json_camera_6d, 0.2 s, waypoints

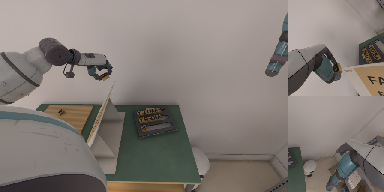R 326 -86 315, 0 80 60, 75 -40 53, 119, tips 21 -14 152, 30 130 154, 6 130 155. L -214 -113 706, 5 44 90, -82 53 -21, 20, tips 22 -30 153, 23 -85 154, 9 -56 78. Base. Camera 1495, 0 -80 -60
{"right": {"position": [0.326, -0.086, 0.315], "rotation": [-0.663, -0.448, 0.600, 0.749, -0.401, 0.528], "gripper": 0.119, "thumb": [0.021, -0.014, 0.152], "index": [0.030, 0.130, 0.154], "middle": [0.006, 0.130, 0.155]}, "left": {"position": [-0.214, -0.113, 0.706], "rotation": [0.567, 0.729, -0.383, -0.822, 0.528, -0.212], "gripper": 0.020, "thumb": [0.022, -0.030, 0.153], "index": [0.023, -0.085, 0.154], "middle": [0.009, -0.056, 0.078]}, "base": [0.000, 0.000, 0.000]}

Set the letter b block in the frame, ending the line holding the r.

{"right": {"position": [0.326, -0.085, 0.314], "rotation": [-0.663, -0.451, 0.598, 0.749, -0.399, 0.529], "gripper": 0.119, "thumb": [0.021, -0.014, 0.152], "index": [0.030, 0.130, 0.154], "middle": [0.006, 0.130, 0.155]}, "left": {"position": [-0.145, -0.119, 0.706], "rotation": [0.714, 0.621, -0.325, -0.700, 0.645, -0.306], "gripper": 0.004, "thumb": [0.023, -0.046, 0.150], "index": [0.025, -0.069, 0.151], "middle": [0.009, -0.056, 0.078]}, "base": [0.000, 0.000, 0.000]}
